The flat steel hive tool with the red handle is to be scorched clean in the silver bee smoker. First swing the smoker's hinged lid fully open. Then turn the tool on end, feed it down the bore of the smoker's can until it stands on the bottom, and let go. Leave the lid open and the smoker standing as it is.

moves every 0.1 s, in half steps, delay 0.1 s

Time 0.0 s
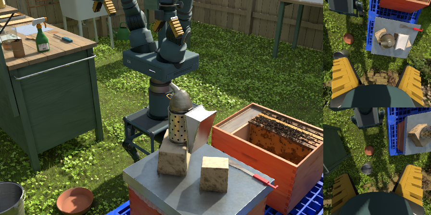C529 R431587651500600500569500427087e435543736 L505593583500600500568500427087e534543663

hold
R501500498
R506504495498498499500
R515510486495494497500
R524514476492492494500
R533520467490490490500
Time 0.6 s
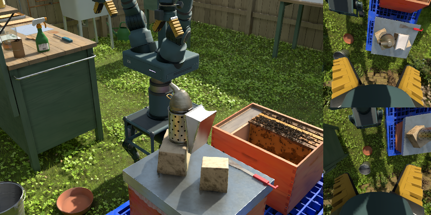C529 R436589647503600496572494431087e435543734 L505593584500600500568500427087e534543663

R545526461488486489500
R555530453485484487500
R570532446480482483500
R576532444479482481500
R589534440476480478500
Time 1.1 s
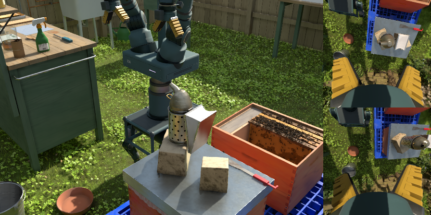C529 R453598633520596481579473446087e435546727 L505593584500600500568500427087e534543663

R594534439473480476500
R603532440471482472500
R607528441469486471500
R608524444467488470500
R613520447467492467500
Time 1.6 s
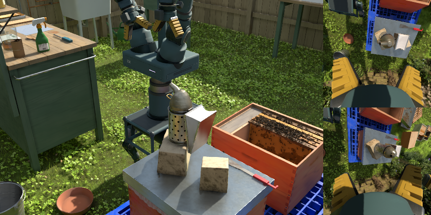C529 R483606617548579461574440470087e436552717 L505593583500600500568500427087e534543663

R609516452470496467500
R605510454470500467500
R596506457471506468500
R590506463471512468500e503534461
R576504468475516470500e502536462
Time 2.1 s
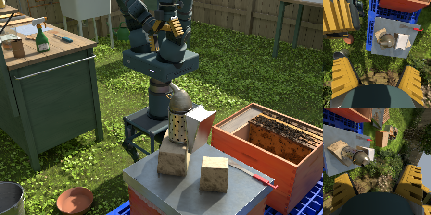C529 R507608606564552443554417485087e436561705 L505593583500600500568500427087e534543663

R566504473478520472500e499540463
R553508474481524475500
R542512478486528478500
R530514485491528481500e499542467
R520516489496530485500e497542469
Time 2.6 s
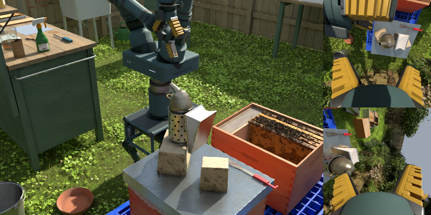C529 R521611600555528421530406488087e437572696 L505593584500600500568500427087e534543663

R510522492500532490500e499544470
R507526497502530494500e500542473
R503530502505528496500e500540476
R498530506508528499500e501538478
R493530510512526501500e501534481
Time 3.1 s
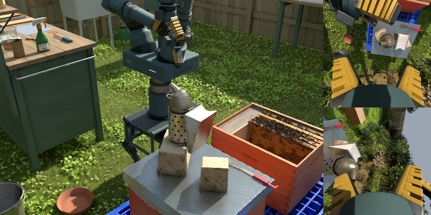C529 R522618600535529411522405477087e437583689 L505593583500600500568500427087e534543663

R492530514512524504500e501530484
R492530514512520504500e503530485
R492528514512518504500e504526488
R491524516511516505500e502522490
R494520515509512504500e501520491
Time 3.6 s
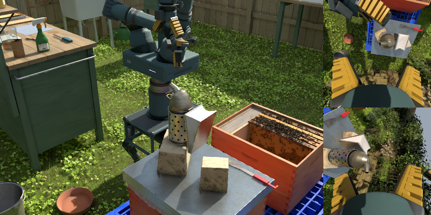C529 R520626604516541410520410462087e437591685 L505593583500600500568500427087e534543663

R494516513508510503500e502516494
R496512509506506502500e501510496
R498506506503504502500e502506497
R498504503
R500502500502500501500
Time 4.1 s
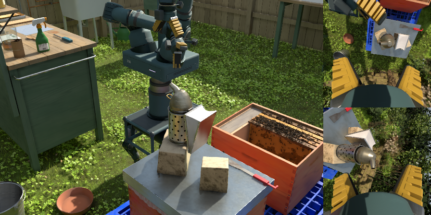C529 R519629606511545411519411458087e437594684 L505593584500600500568500427087e534543663

hold
R500500500
hold
R500504500 L500504500
R500514500e500516500 L500514500e500514500
R500530500e500532500 L500530500e500532500
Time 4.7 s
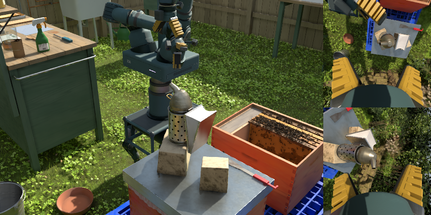C529 R519630606511545412520412457087e437595684 L505594584500600500568500427087e534544663

R500544500e500542500 L500544500e500542500
R500552500e501546498 L500552500e500542500
R500548500e501544498 L500548500e500540500
R500540500e500540500 L500540500e500540500
R500540500e500542500 L500540500e500542500
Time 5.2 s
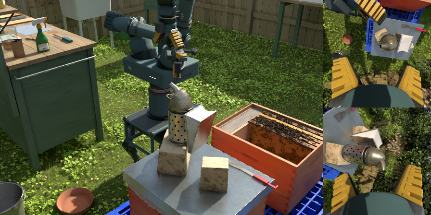C529 R519643606511545412520412457087e437607683 L505607584500600500568500427087e534556663

R500538500e500540500 L500538500e500540500
R500534500e500538500 L500534500e500540500
R500522500e500528503 L500522500e500536500
hold
hold
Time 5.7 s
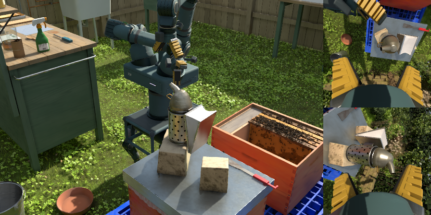C529 R519650606511545412520412457087e438615684 L505614583500600500568500427087e534565663

hold
hold
hold
R508510486 L499510502493500495460
R517518473500502500500 L498520503485502490460
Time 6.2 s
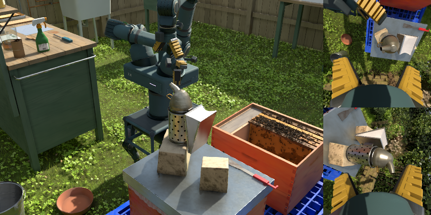C529 R520651605511545412520412457087e439615683 L504615584501600498568498427087e534564663

R526528460 L497530505479502485460
R533534450 L495536507474502482460
R535538446498502499500 L494538508471502479460
R537536448497504500500e560544481 L495538507469502478475
R538538446497506500500 L494538508469504478500
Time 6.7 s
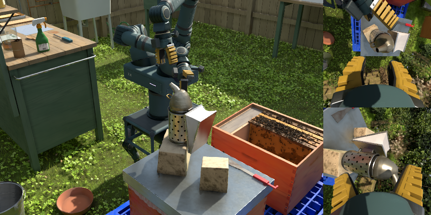C529 R528660591509545411519412457087e453625678 L503625585519594473564468430048e537562669

R535536446496506499500 L494536508472504480500
R533538445 L494538508471502479500
R533536445497502500500 L494538508471502479500
R530532450498502499500 L494538508471504479500
R524526458498502499500 L494536508469504481500
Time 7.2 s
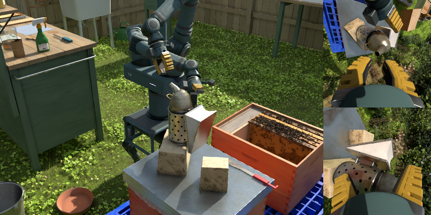C529 R538670577506543410517411458087e473636677 L502635587534578448552438442026e536562670

R516520470 L493536510469502481500
R512514479 L495540511471502479500
R506508487 L493544510471502479500
L493546510471502479500
L493548510471502479500
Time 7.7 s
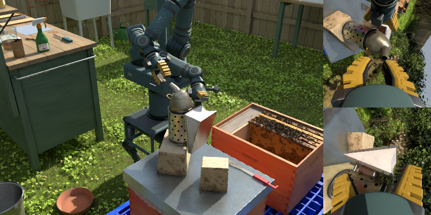C529 R540673572506543410516410459087e482641678 L500648591546550427535414464026e529564662

L493548510474502482500
L494544508480502486500
L494536508485502490500
L497518505491502496500
L499506502497500498500
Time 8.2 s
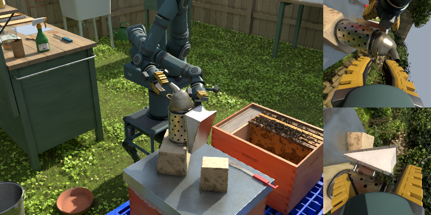C529 R540673572506543410516410459087e481641678 L498657592549534419526406477026e518570652

hold
R500500500
R500502500 L501500496
R502510501 L510504485
R500520500 L518510474
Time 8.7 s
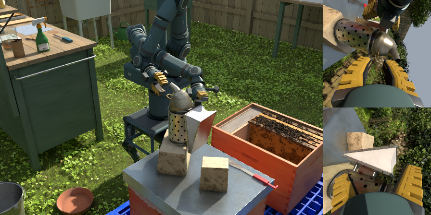C529 R540674572506543410516410459087e482642678 L499657591549533420525406477026e517570651

R501524498 L523514467
R498524499 L522516464
R494528501 L518512471500502500500
R490532500 L515508479
R493528500 L507504490
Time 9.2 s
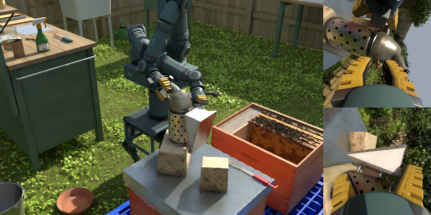C529 R539679572506541409517410460087e481644678 L505660583549533419525406477026e518572648

R496528499503502500500 L502504494
hold
L500502497500500500474
hold
hold
hold
